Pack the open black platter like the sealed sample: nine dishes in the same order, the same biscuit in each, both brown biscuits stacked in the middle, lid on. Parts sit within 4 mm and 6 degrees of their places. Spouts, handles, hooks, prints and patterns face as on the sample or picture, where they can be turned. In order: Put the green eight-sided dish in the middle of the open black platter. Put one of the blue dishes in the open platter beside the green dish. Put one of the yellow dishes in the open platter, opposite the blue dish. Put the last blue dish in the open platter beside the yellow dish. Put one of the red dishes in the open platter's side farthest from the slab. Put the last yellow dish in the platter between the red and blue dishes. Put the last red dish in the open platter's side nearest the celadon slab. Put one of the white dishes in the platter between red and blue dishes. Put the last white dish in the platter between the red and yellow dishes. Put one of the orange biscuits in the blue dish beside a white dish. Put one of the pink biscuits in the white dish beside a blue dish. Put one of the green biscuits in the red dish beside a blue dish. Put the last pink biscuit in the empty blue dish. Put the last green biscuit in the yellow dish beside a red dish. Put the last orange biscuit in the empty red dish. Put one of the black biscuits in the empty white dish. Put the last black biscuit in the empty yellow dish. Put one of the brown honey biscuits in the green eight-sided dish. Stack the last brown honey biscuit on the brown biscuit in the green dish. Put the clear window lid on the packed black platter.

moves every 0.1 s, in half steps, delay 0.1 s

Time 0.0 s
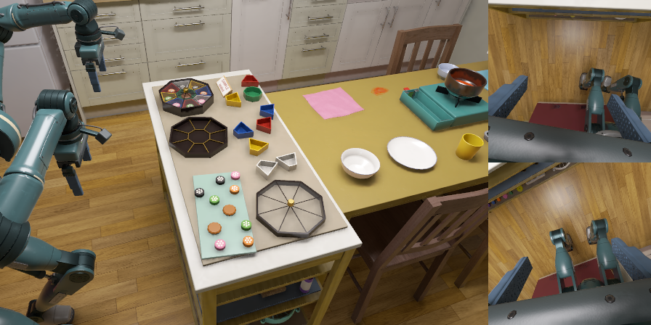C544 R410671410501600500514500401110e407629337 L395660503500600500513500401110e323624511

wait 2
B499502498
B499505495
B498508492
B498510490
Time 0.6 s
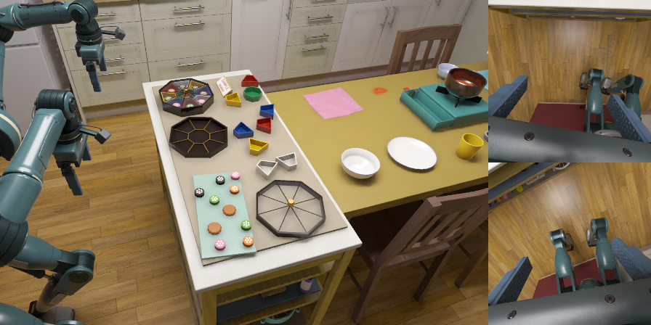C544 R409671411501600500512500401110e405629338 L396660504500600500512500401110e324624513

B497512487
B497515485
B496517483
B496519481
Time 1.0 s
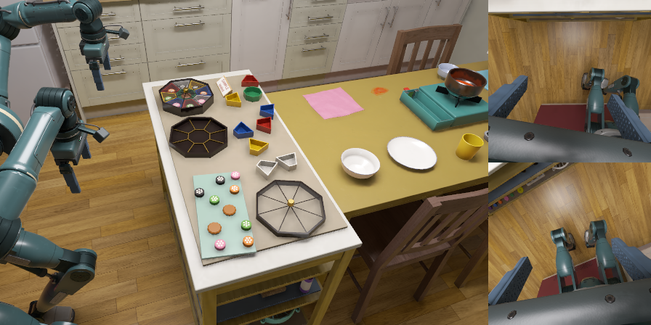C544 R408671413501600500509500400110e402629339 L398660506500600500508500400110e326624517

B496521478
B495524476
B495526474
B494527472
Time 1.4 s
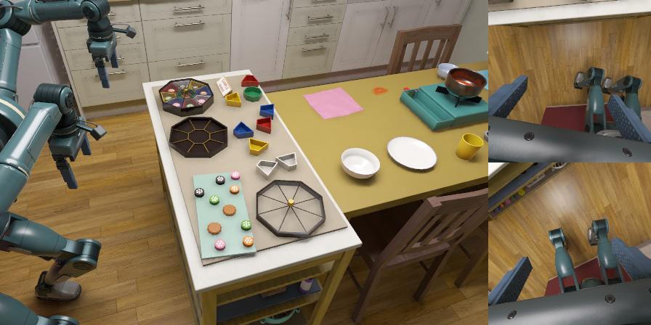C544 R406671417501600500501500400110e393629344 L403660510500600500500500400110e333624528

B494528470
B494530469
B494532468
B493534466
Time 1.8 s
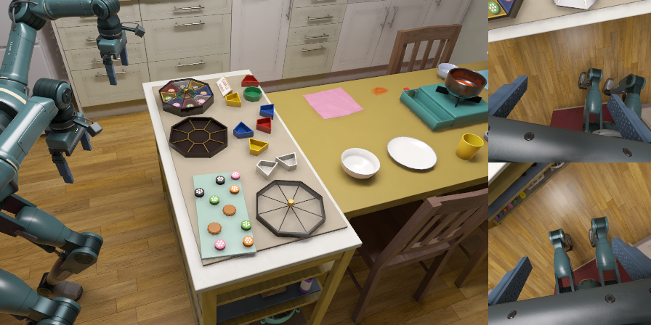C544 R403671421501600500491500400110e384629351 L410660515500600500491500400110e342623539

B493535465
B493536463
B493537462
B492539461
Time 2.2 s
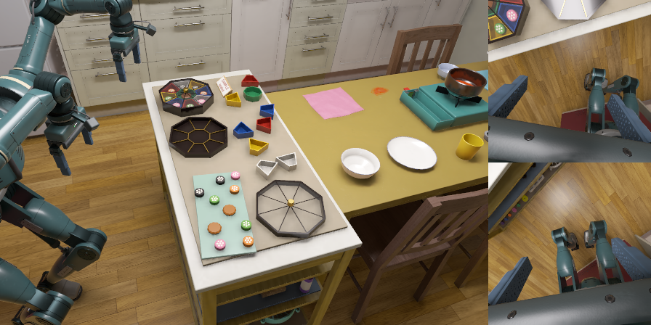C544 R401671427501600500482500402110e377629357 L417660519500600500481500402110e349623548

B492539460
B492539460
B493540460
B493540459
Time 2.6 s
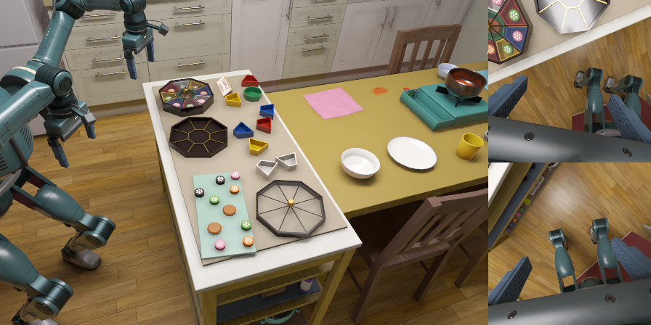C544 R399671434501600500470500405110e366629367 L426660523500600500469500405110e363623560

B492540459
B492540459
B492540459
B492540459
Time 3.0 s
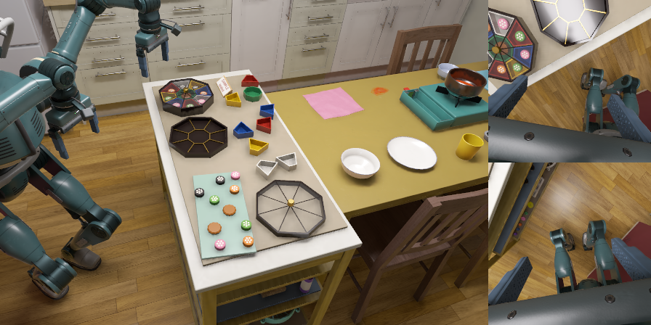C544 R398671442501600500457500410110e355629382 L437660527500600500456500410110e382623574

B492540460
B493539460
B493538461
B493538462
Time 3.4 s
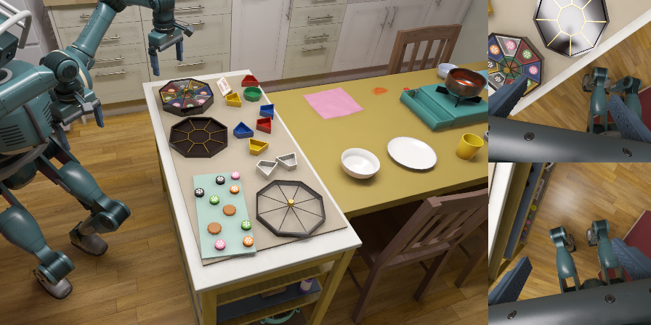C544 R398671448501600500448500415110e350629392 L446660529500600500447500415110e394623580

B492537463
B493536464
B493534465
B493533466
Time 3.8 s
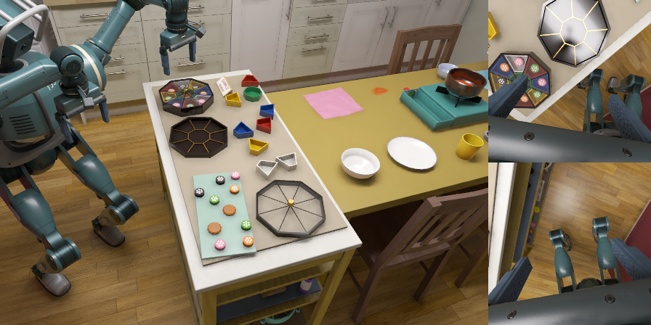C544 R399671455501600500437500422110e344629407 L457660529500600500437500423110e414623588

B494531468
B494529470
B494528472
B495526474
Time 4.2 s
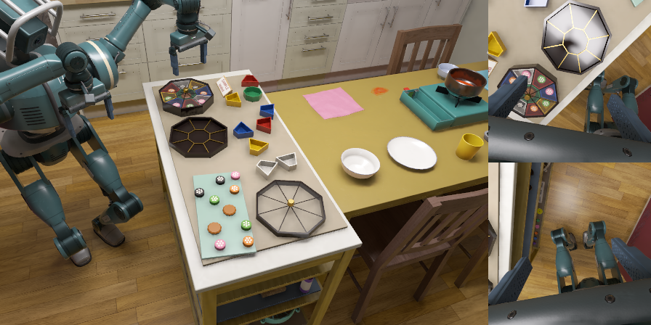C544 R400671461501600500430500428110e341629418 L464660529500600500430500429110e427624591

B495524476
B495522477
B496519480
B497517482
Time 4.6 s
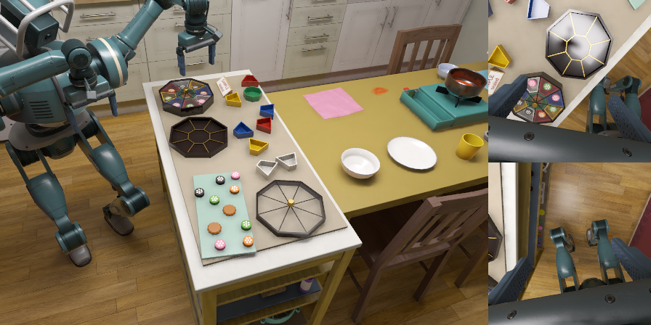C544 R401671464501600500426500433110e339629424 L470660528500600500425500433110e435624592

B497516484
B497513486
B497511489
B498508492
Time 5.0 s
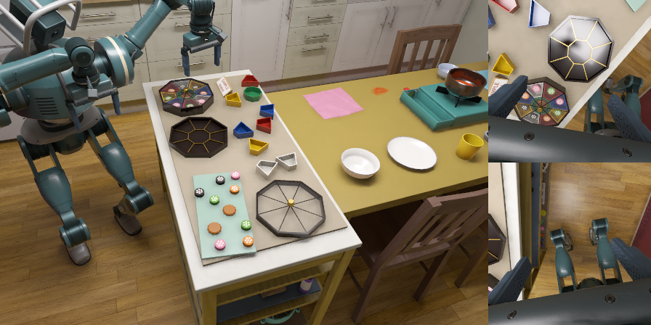C544 R402671467501600500423500436110e338629430 L473660528500600500422500437110e442624593

B499506494
B499503496
hold
hold
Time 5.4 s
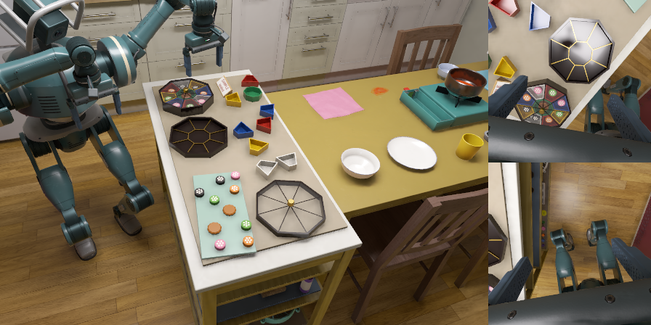C544 R402671467501600500422500437110e338629432 L475660527500600500421500438110e445624593

hold
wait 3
L502500501
L505498507498498499500
L512496515499496497500
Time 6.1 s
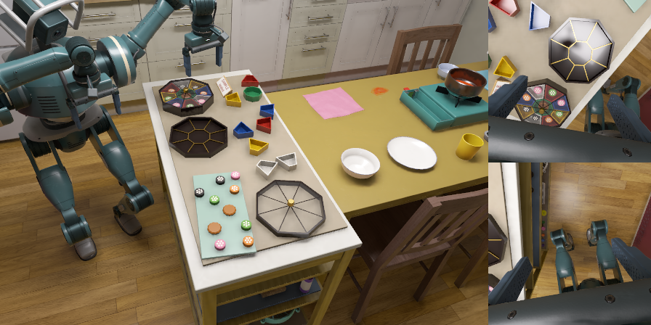C544 R402671467501600500422500437110e338629432 L475660527500600500422500438110e445624593

L520494523497494496500
L527492531496490496500e491508522
L534492544496488496500e488508528
L538490553495486493500e488514532
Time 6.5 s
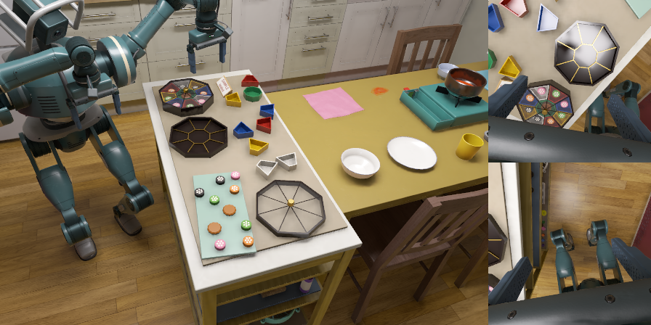C544 R402671467501600500422500437110e338629432 L479659532502600498425500434110e444625597

L541494561495484493500e490522538
L545496570495484493500e489528539
L546500577494482495500e489532539
L545508583494480495500e491536540
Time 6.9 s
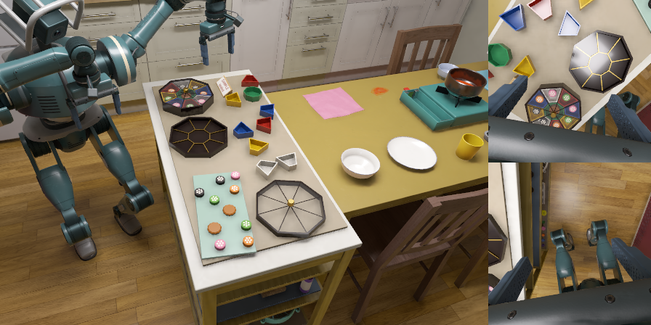C544 R402671467501600500422500437110e338629432 L488657545508600494433501426110e442630605

L545516588493480496500e493542541
L543524589495482497500
L539532587496482500500
L536538583497482501500e502550528
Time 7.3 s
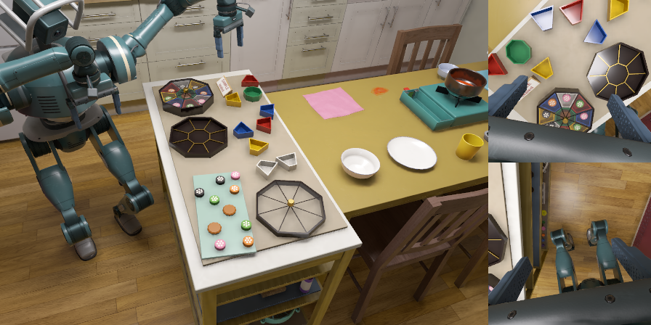C544 R402671467501600500422500437110e338629432 L497660564511599490444498417110e440639614

L535546578498484504500e504556524
L534554571498486504500e509556518
L531558563500488504500e512556513
L526558551499490506500e514552507
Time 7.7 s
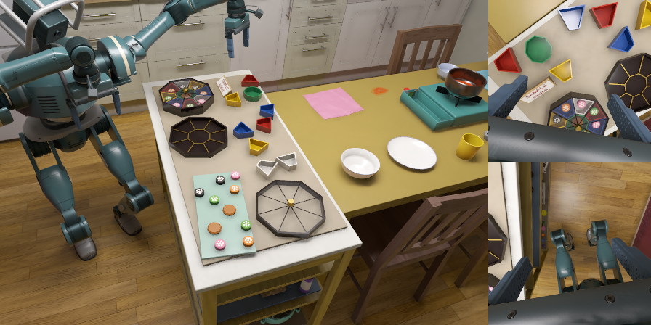C544 R402671467501600500422500437110e338629432 L505670581511599488454494411110e441651619

L526558542501492507500e518550500
L524556532504496506500e521546495
L521554524505498507500e517542493
L521548517506498505500e521536488
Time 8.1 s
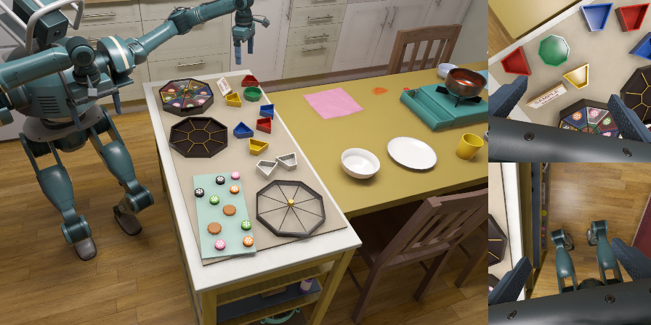C544 R402671467501600500422500437110e338629432 L511683590506599488459492409110e444662619

L519542512506498505500e520532488
L520534505506500505500e516526486
L519528503507502504500e520520483
L515524501508502502500e518518487
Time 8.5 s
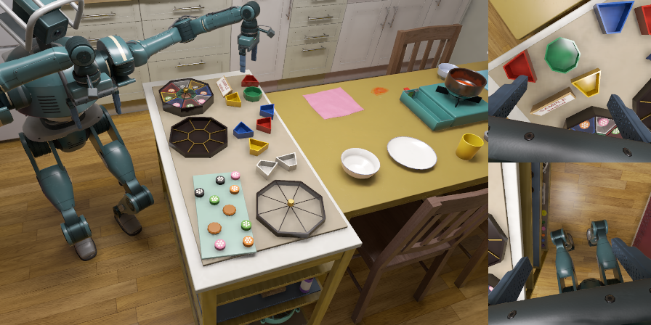C544 R403671467501600500422500437110e338629432 L515692593502600492461494408110e449669617

L513518500506500501500e515514488
L512512499506500501500e515506488
L512508499505502503500e513506487
L509506500504502502500e512502490
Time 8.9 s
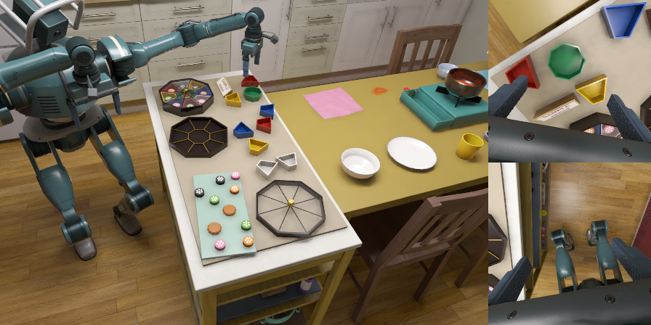C544 R402671467501600500422500437110e338629432 L518696593500600498460498408110e453672613

L504504500504500500500e504502496
L503502499e504502497
Le503502499
hold
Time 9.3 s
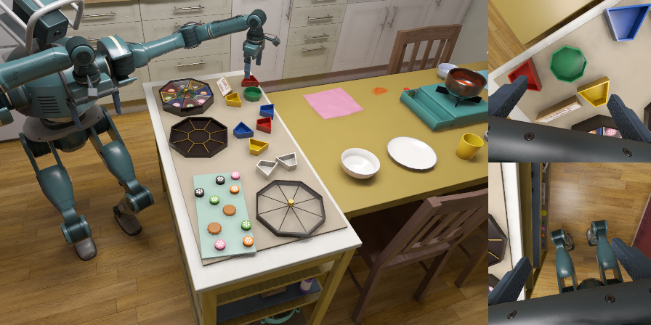C544 R402671467501600500422500437110e338629432 L519697592500600500460500409110e454672612

hold
hold
L502506501500500500483
L502514501
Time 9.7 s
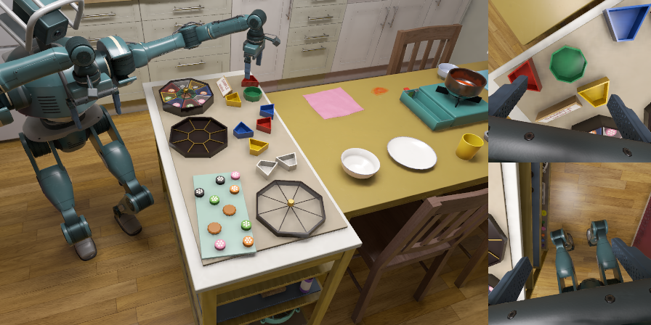C544 R402671467501600500422500437110e338629432 L520697592500600500460500409109e454672612

L504532502
L504552502
L505564503500502500500
L505566503
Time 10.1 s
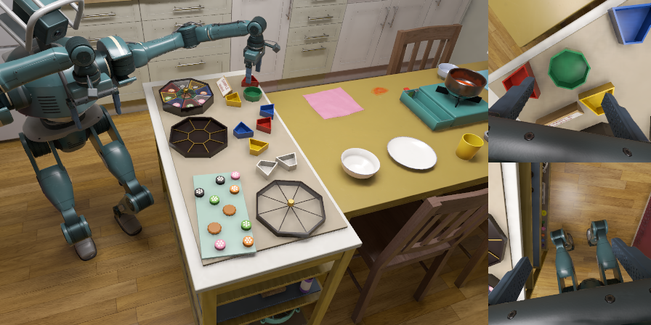C544 R402671467501600500422500437110e338629432 L520705593500600500459500409093e452673613

L504552500
L502532501
L500516500
hold
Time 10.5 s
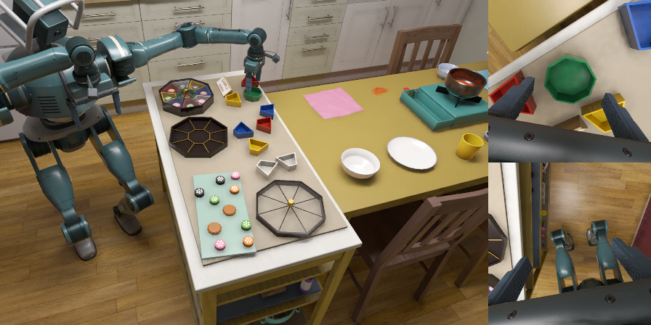C544 R402671467501600500422500437110e338629432 L521715593500600500459500409093e451673615

hold
hold
L502506501
L502516501498502499500
L500524500
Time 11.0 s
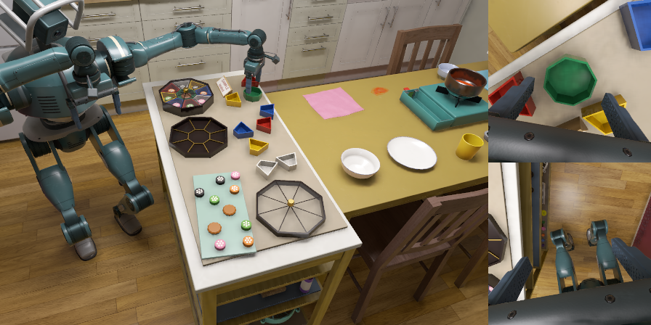C544 R402671467501600500422500437110e338629432 L521717593500600500458500409093e450673615

L500528500
L501528498
L500526500
L500518500
